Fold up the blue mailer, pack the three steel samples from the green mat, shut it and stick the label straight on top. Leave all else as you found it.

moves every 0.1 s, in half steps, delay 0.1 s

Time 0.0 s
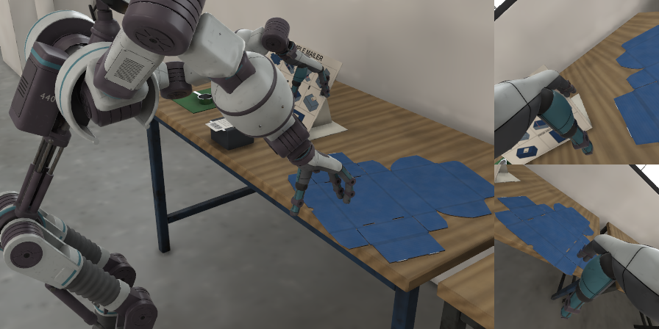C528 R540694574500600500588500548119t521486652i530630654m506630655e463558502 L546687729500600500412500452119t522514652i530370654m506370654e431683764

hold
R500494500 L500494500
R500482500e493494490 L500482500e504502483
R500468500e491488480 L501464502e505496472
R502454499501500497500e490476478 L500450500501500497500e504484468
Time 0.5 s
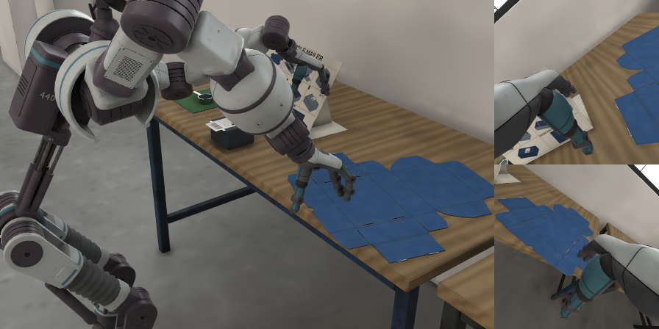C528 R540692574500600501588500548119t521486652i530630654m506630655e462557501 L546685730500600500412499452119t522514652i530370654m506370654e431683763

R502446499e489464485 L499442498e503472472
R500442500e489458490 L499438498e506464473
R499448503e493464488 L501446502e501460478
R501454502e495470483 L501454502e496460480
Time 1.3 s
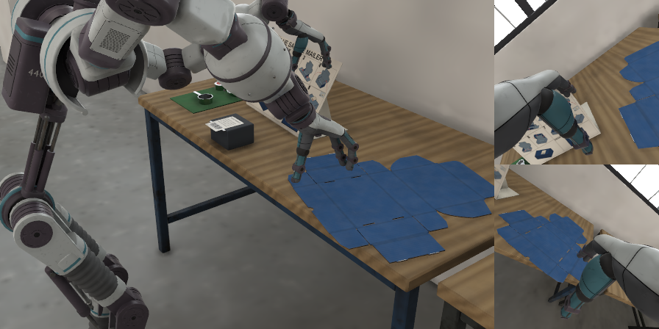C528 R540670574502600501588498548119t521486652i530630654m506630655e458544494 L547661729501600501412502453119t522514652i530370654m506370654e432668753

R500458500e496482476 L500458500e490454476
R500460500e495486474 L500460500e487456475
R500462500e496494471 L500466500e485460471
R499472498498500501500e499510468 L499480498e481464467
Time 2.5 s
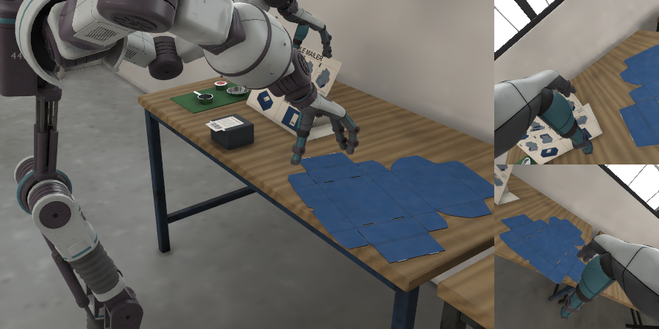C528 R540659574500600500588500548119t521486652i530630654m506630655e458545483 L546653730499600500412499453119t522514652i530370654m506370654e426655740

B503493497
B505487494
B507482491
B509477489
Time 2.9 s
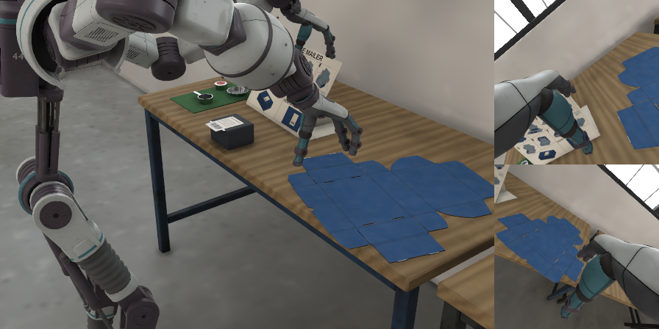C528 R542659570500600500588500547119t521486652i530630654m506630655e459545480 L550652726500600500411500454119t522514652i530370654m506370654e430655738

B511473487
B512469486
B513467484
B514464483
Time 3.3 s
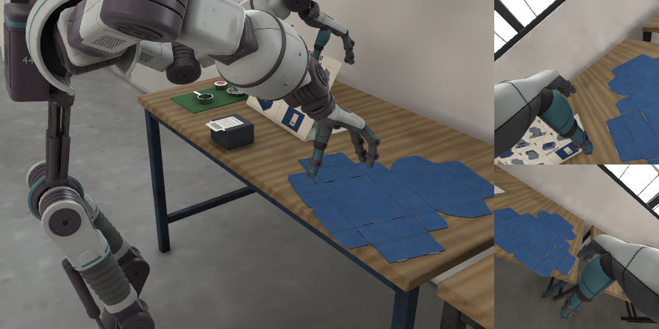C528 R549659555500600500590500543119t521486652i530630654m506630655e462545470 L564652710500600500410500457119t522514652i530370654m506370654e443655729

B515463482
B515462482
B515462482
B514463483
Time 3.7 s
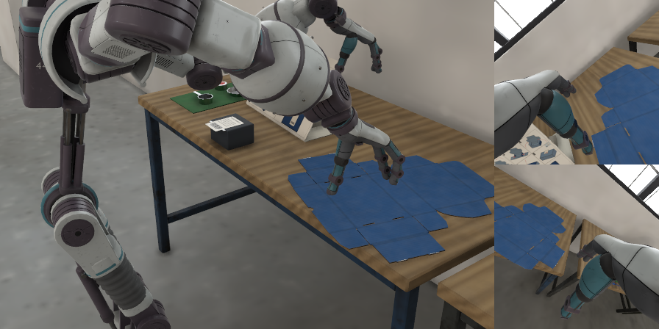C528 R559659535500600500592500539119t521486652i530630654m506630655e467545455 L581652689500600500408500462119t522514652i530370654m506370654e461654714

B514465483
B513468484
B511471486
B510475488
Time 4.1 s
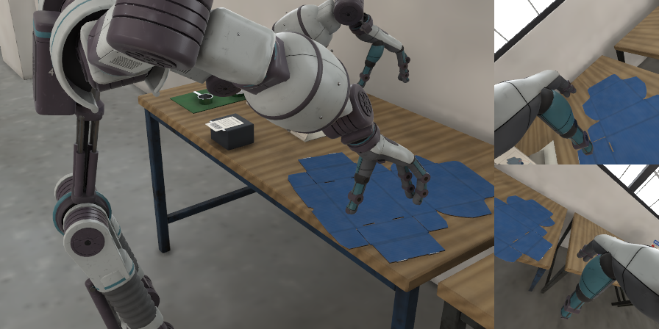C528 R566659515500600500594500534119t521486652i530630654m506630655e470545440 L596652668499600500406500466119t522514652i530370654m506370654e477654699

B508479490
B506484493
B504489495
B503495497
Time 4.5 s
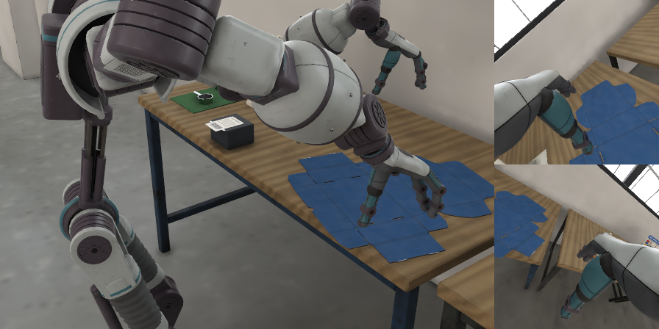C528 R570660505500600500595500532119t521486652i530630654m506630655e472544431 L604652657499600501405500469119t522514652i530370654m506370654e487654690

hold
hold
hold
hold
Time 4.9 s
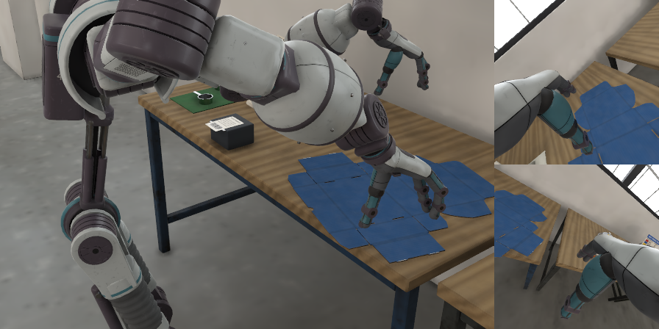C528 R570659504500600500595500531119t521486652i530630654m506630655e473545429 L605652656500600500405500469119t522514652i530370654m506370654e489654688

hold
hold
hold
hold
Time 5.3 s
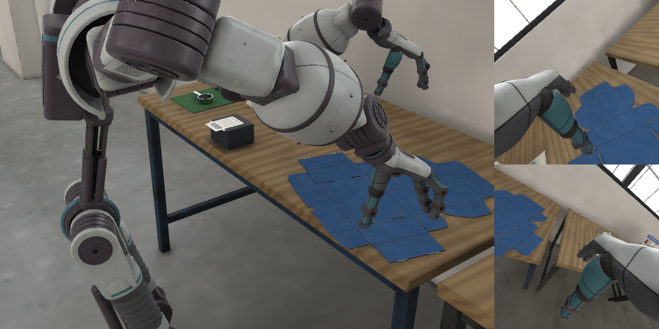C528 R570659504500600500595500531119t521486652i530630654m506630655e473545429 L605652656500600500405500469119t522514652i530370654m506370654e489654688

hold
R500500500 L500500500
R500504500
R500508500
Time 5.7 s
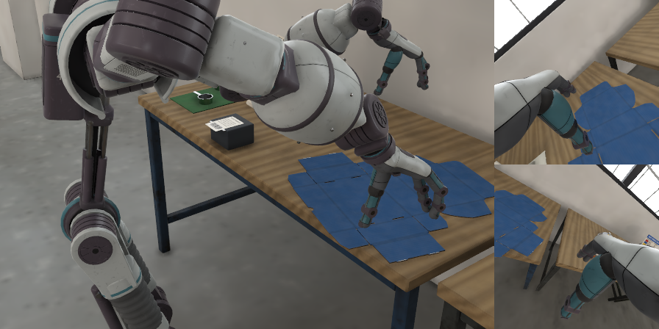C528 R570659504500600500595500531119t521486652i530630654m506630655e473545429 L605652656500600500405500469119t522514652i530370654m506370654e489654688

R499514503500498500500
R499518503
R498522505500498500500
R498526505499498498500
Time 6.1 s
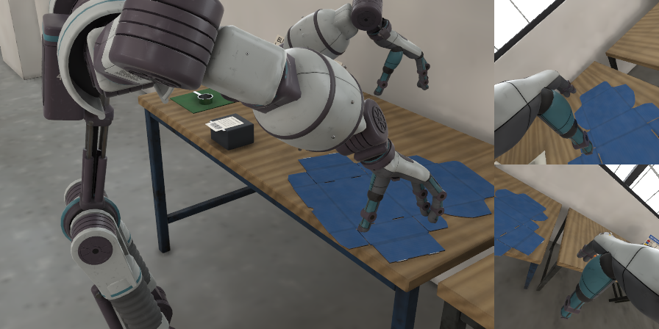C528 R570662504500600500595500532119t521486652i530630654m506630655e473547429 L605652656500600500405500469119t522514652i530370654m506370654e489654688

R499532507499496498500
R498536510
R498540512500496500500
R497544514499496498500
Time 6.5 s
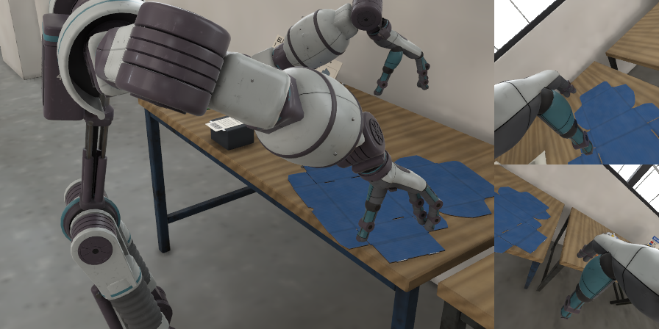C528 R569669506501600500594499534119t521486652i530630654m506630655e475555426 L605652656500600500405500469119t522514652i530370654m506370654e489654688

R496548517499496498500
R495550519499496498500
R494554522500496496500
R493556525500494496500
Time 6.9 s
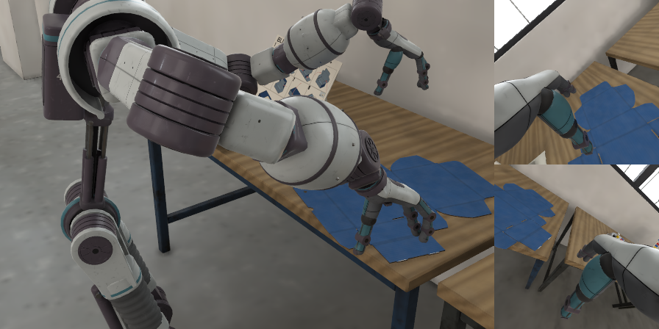C528 R569680510502600499593498537119t521486652i530630654m506630655e478567424 L605652656500600500405500469119t522514652i530370654m506370654e489654688

R491558530500494496500
R491560534500494496500
R491560539502496495500
R490560543501496493500
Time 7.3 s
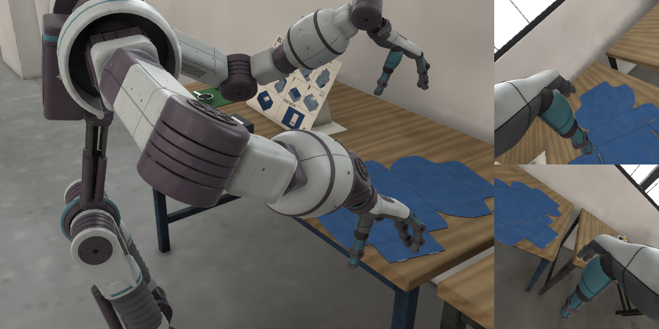C528 R567692516505600500591495541119t521486652i530630654m506630655e480583423 L605652656500600500405500469119t522514652i530370654m506370654e489654688

R488560549501494493500
R486560554503494492500
R485558557503496492500
R485556561502496490500
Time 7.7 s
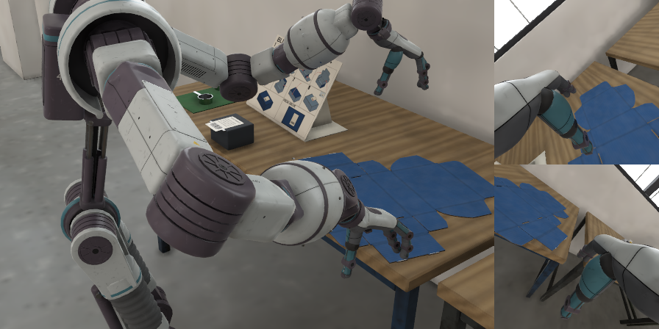C528 R565705527510599502589490544119t521486652i530630654m506630655e481603424 L605652656500600500405500469119t522514652i530370654m506370654e489654688

R485554565504496489500
R482550569504496489500e498596525
R479546572504498489500e498594529
R481540576506498489500e493596534
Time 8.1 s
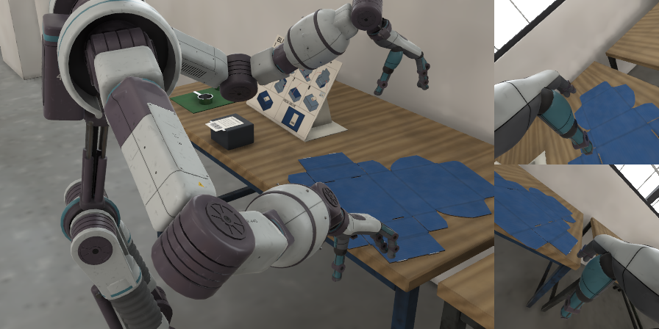C528 R562715541517598505587483546119t521486652i530630654m506630655e481624428 L605652656500600500405500469119t522514652i530370654m506370654e489655688

R480536579508498488500e488596538
R479532581508500488500e488594542
R478526584507500486500e485594546
R476520585507500486500e482592549
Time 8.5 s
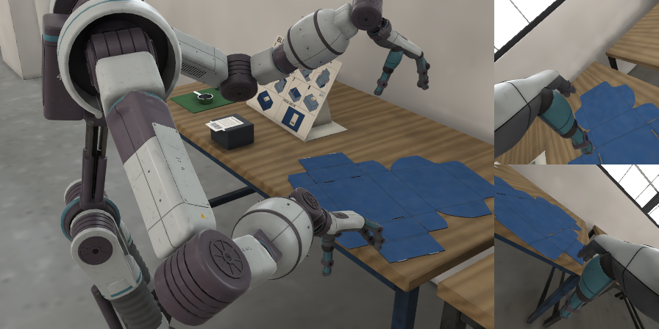C528 R558722558525596510585473545119t521486652i530630654m506630655e479644436 L605652656500600500405500469119t522514652i530370654m506370654e489654688

R473516584508502488500e481588552
R476508585510502487500e480582554
R478502584510502487500e476578556
R476500580510502487500e475574557
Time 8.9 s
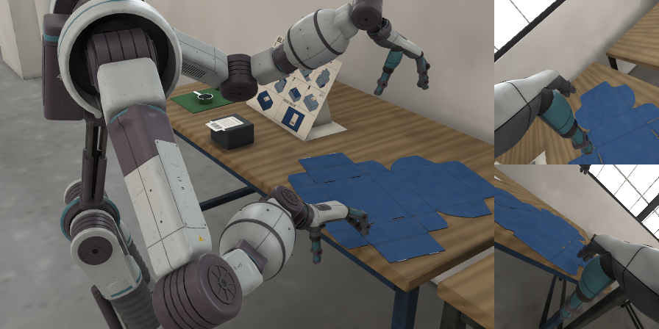C528 R553725576534593515582462543119t521486652i530630654m506630655e475663447 L605652656500600500405500469119t522514652i530370654m506370654e489655688

R474498575509502485500e470570557
R473496568507504486500
R473492564507504486500
R474490559507504486500
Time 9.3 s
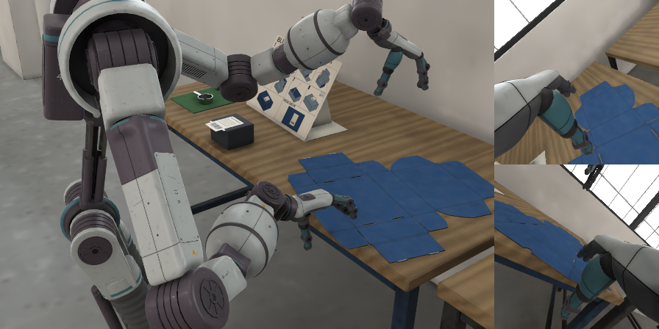C528 R548724591544588520579452538119t521486652i530630654m506630655e469678459 L605652656500600500405500469119t522514652i530370654m506370654e489655688

R474490555505504487500
R474486551505504487500
R476486545505506487500
R479484542506506489500
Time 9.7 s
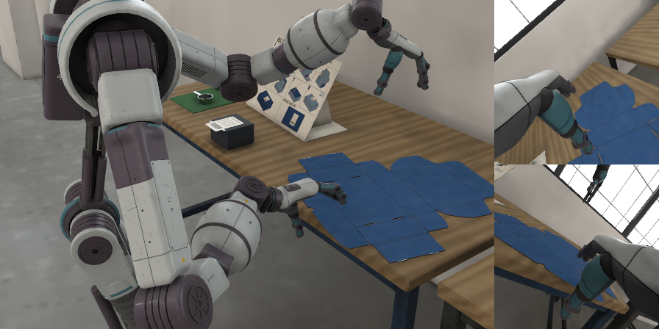C528 R543721603552582522575443534119t521486652i530630654m506630655e461688470 L605652656500600500405500469119t522514652i530370654m506370654e489655688

R480484539504506489500
R482484534505506491500e464528542
R482484529505504491500e465524539
R485482526503504492500
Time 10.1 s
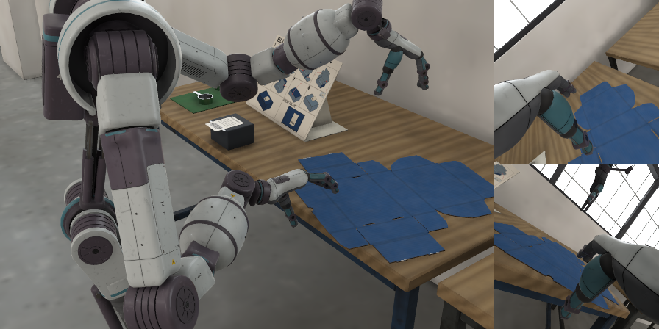C528 R539717611559578522572437528119t521486652i530630654m506630655e454696479 L605652656500600500405500469119t522514652i530370654m506370654e489655688

R485486522502504495500
R491486519504504494500
R492488517502504495500
R492492512500504496500
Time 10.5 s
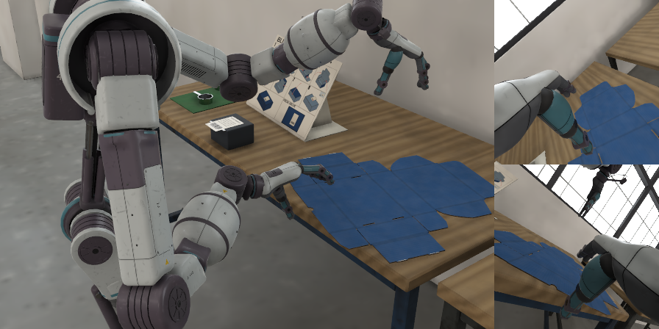C528 R537714615563574522570433525119t521486652i530630654m506630655e449699485 L605652656500600500405500469119t522514652i530370654m506370654e489654688

R495492509501502497500e484508513
R496496506
hold
hold
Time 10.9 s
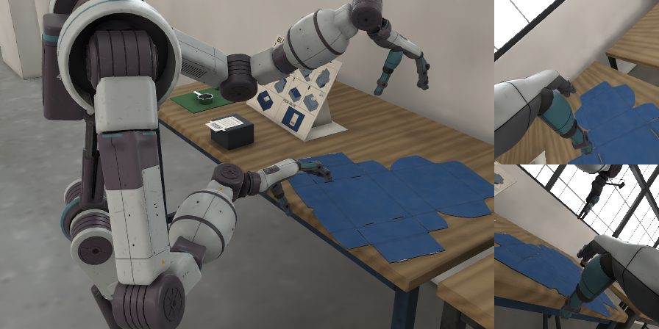C528 R536713617564573521570432523119t521486652i530630654m506630655e446701488 L605652656500600500405500469119t522514652i530370654m506370654e489655688

hold
R503528501 L493514499500516500500t500499500i500501500m500502500
R505556502 L486528497500530500500t500495501i500505501m500505500
R504570505e492504506 L482538499500538500500t500492501i500508501m500508500
R504566505501500497500e495504509 L483534501499538498500t500490501i500509501m500510500
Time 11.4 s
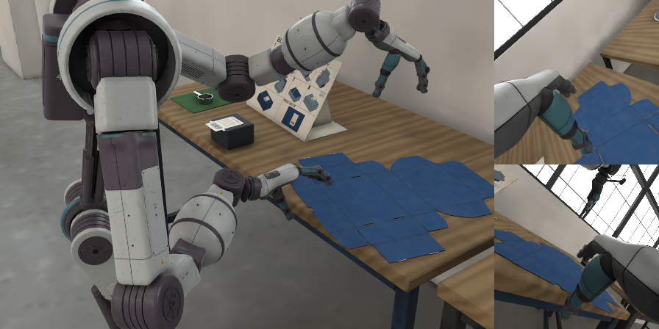C528 R536719617564574521570432523119t521486652i530630654m506630654e445701489 L603655655499600501402500479118t522511652i530373654m506372654e486656690

R506568504e496504511 L483534501498538501500t500490500i500510500m500511500
R505566502e496504511 L482536499498538501500t500490500i500510500m500511500
R504540500e499502507 L484534498498538501500t499490500i500510500m500511500
R500516500e501500502 L484538498500538500500t500490500i500510500m500510500
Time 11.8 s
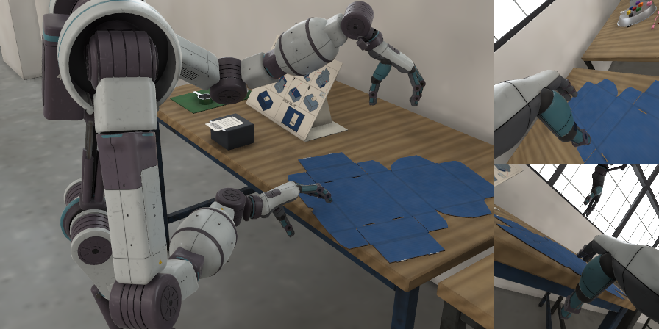C528 R538733618565573522569431523119t521486652i530630654m506630654e444702491 L600662655500600501400500507092t522498653i530386655m506386654e480660695

L482536499500538500500t500489500i500510500m500510500
L481536497498538501500t501500500i500499500m500501500
L484536498498536501500t500493500i500503500m500503500
L485534500498536501500t499500500i500501500
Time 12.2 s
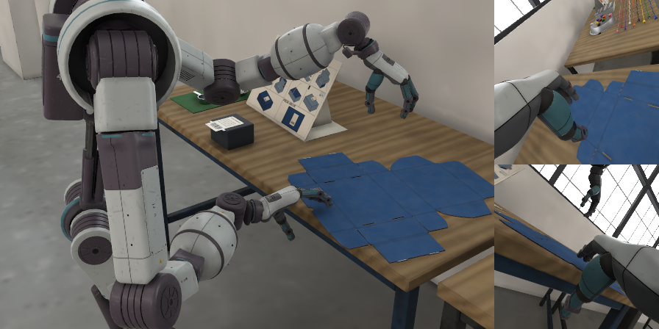C528 R538735618565573522569431523119t521486652i530630654m506630654e444702491 L596670655500600501406499535070t522488653i530397655m506397654e475661699

L484536498498538501500t499496500i500503500m500505500
L484536498498538501500t500497500i500504500m500504500
L484536498500538500500t501491499i500506499
L484532498500534500500t501500500i500500499
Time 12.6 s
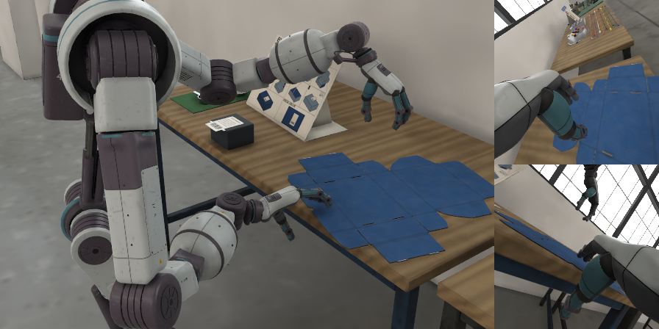C528 R538735618565573522569431523119t521486652i530630654m506630654e444702491 L592678654500600500419500559065t521485653i530399655m506400654e472662701

L488522498498522501500t499500500i500501500
Lt499502500
hold
hold
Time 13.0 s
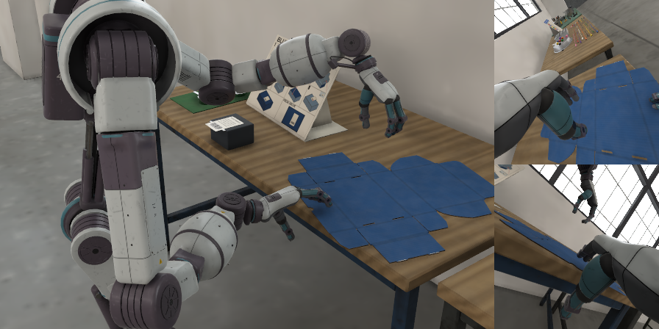C528 R538735618565573522569431523119t521486652i530630654m506630654e444702491 L590682654500600500430500572060t521482653i530401655m506401655e471663701

R500514500 L497526499500508500500
R497526499 L493552499500516500500
R497534499 L490566498500520500500
R497530499 L491560500500522500500
